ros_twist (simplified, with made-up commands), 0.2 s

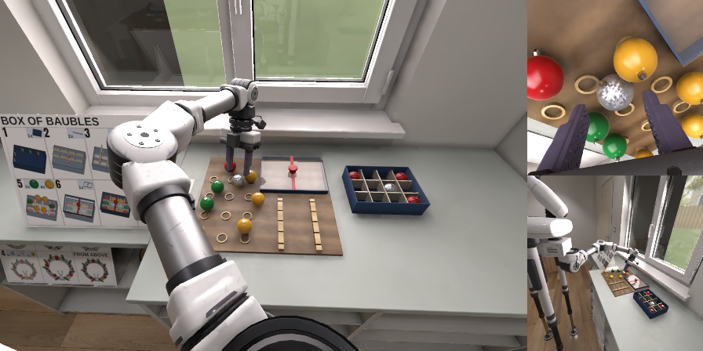R 727 241 66, -41 0 -91, -22 -97 10, 51. Base. Head 16 45. Camera 248 22 559, 68 19 -71, 28 -96 0

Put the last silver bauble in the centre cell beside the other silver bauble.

twist: {linear: {x: 0.000, y: 0.000, z: -0.002}, angular: {x: 0.00, y: 0.00, z: 0.00}}
gripper: {position: 0.051}
cmd_vel: {linear: {x: 0.000, y: 0.000}, angular: {z: 0.00}}
head: {pan: 0.00, tilt: 0.00}
